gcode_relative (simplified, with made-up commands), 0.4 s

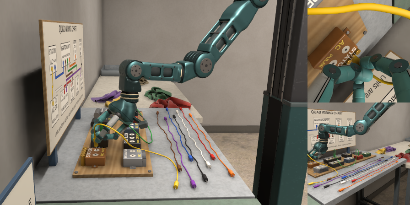R 632 261 970, 64 34 -69, 65 25 72, 10, tips 0 14 134, 9 5 148, -13 8 152. Base. Camera 551 1150 1310, -10 -97 -24, -100 9 3

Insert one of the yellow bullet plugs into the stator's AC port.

G91 G1 X-0.3 Y1.2 Z-8.1 A1.0 B-0.4 C0.0 S0.0
